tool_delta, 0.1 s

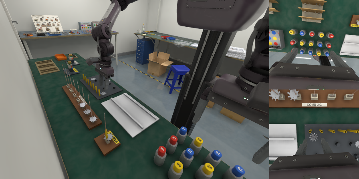R -159 378 606, -11 99 -10, -72 -1 70, 46. L 208 214 168, 0 100 0, -65 0 76, 110. Base. Camera 430, 3 54 84, 100 -6 0

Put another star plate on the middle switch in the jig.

R504499501502487496500 L500500500 B500500500
